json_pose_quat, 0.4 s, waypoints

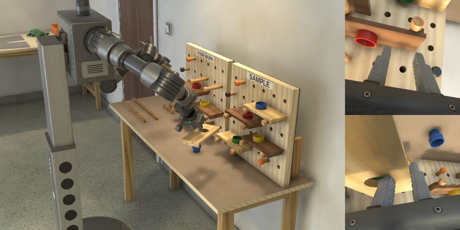R 479 -330 218, 49 32 -81, -56 83 -1, 23. L 573 187 334, 71 4 -70, -5 100 0, 34. Base. Camera -371 -2042 1076, 36 85 -38, 92 -39 -1
{"right": {"position": [0.479, -0.330, 0.218], "rotation": [0.296, -0.281, 0.909, 0.085], "gripper": 0.023}, "left": {"position": [0.573, 0.187, 0.334], "rotation": [0.388, -0.024, 0.921, 0.011], "gripper": 0.034}, "base": [0.000, 0.000, 0.000]}

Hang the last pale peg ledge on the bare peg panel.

{"right": {"position": [0.474, -0.213, 0.296], "rotation": [0.282, -0.413, 0.856, 0.127], "gripper": 0.000}, "left": {"position": [0.563, 0.201, 0.327], "rotation": [0.388, -0.026, 0.921, 0.012]}}
